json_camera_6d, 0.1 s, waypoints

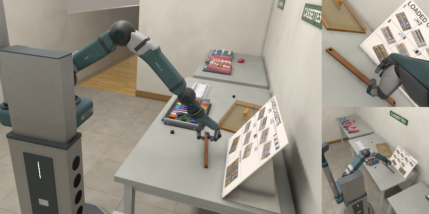R 205 153 1195, -7 91 41, 98 13 -12, 11, tips 17 29 106, 18 66 107, 6 43 74. Base. Camera 656, 7 -91 -41
{"arm": {"position": [0.205, 0.153, 1.195], "rotation": [0.162, -0.395, 0.904, 0.984, 0.132, -0.119], "gripper": 0.011, "thumb": [0.017, 0.029, 0.106], "index": [0.018, 0.066, 0.107], "middle": [0.006, 0.043, 0.074]}, "base": [0.000, 0.000, 0.000]}

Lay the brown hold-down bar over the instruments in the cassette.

{"arm": {"position": [0.205, 0.154, 1.194], "rotation": [0.161, -0.397, 0.904, 0.984, 0.132, -0.118], "gripper": 0.011, "thumb": [0.017, 0.028, 0.106], "index": [0.017, 0.066, 0.108], "middle": [0.006, 0.043, 0.074]}, "base": [-0.001, 0.000, -0.001]}
